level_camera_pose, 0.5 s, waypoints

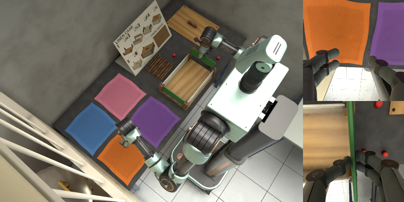R 295 1404 877, 5 100 7, 63 -9 78, 2, tips 0 -10 145, 12 9 146, -12 9 146. L -147 1381 337, 0 100 0, 62 1 78, 50, tips 0 34 145, 12 -33 147, -12 -33 146. Base. Camera 2368, -2 93 38, 100 2 0
R574851469505600507563491578002t500500500i500500500m500500500 L463845334500600500562501578050t500500500i500500500m500500500 B500500500

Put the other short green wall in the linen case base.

R574854469505600507563491577000t500524486i500482491m500482491 L463845334499600499562501578050
